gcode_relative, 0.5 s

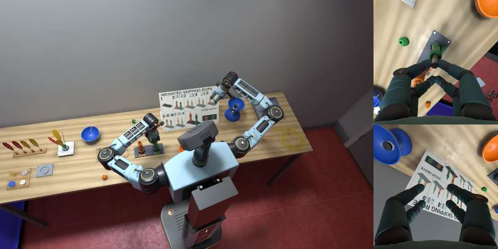R 492 -346 322, 24 10 -97, -39 92 0, 42, tips 19 -29 131, 19 29 131, -19 29 131, -19 -29 131. L 438 120 167, 2 2 -100, -95 -31 -3, 7, tips 19 9 130, 19 -14 130, -19 -5 129, -19 5 130. Base. Camera -336 275 1541, 49 -25 -84, -39 -92 4

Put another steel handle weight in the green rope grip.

T1 G91 G1 X0.0 Y0.0 Z0.0 A0.0 B0.0 C0.0 S41.7
T2 G91 G1 X0.0 Y-0.6 Z-11.3 A0.0 B0.0 C0.0 S0.0
